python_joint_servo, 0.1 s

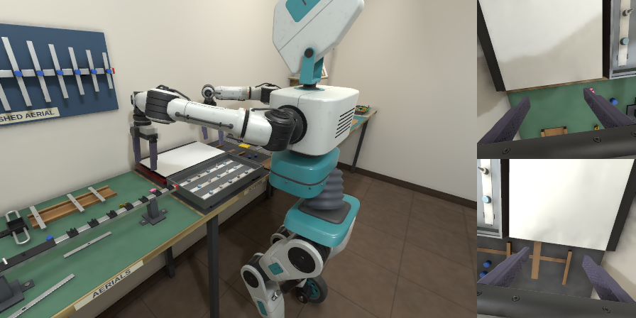R joints 92 1 -90 46 -93 96 -45, 587 -56 883, 0 -11 -99, 100 -1 0, 110. L joints 103 36 -112 61 -79 85 -68, 588 342 883, -1 10 -100, -100 0 1, 110. Torso joints 300. Base. Camera -232 754 1306, 56 -71 -42, -78 -63 3
right.servo_j([1.599, 0.015, -1.566, 0.796, -1.628, 1.671, -0.782])
right.gripper.move(0.110)
left.servo_j([1.794, 0.634, -1.959, 1.066, -1.375, 1.483, -1.180])
left.gripper.move(0.110)
torso.move(0.300)
base.move(0.000, 0.000, 0.000)

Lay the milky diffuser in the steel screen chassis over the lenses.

left.servo_j([1.794, 0.632, -1.962, 1.068, -1.384, 1.478, -1.181])
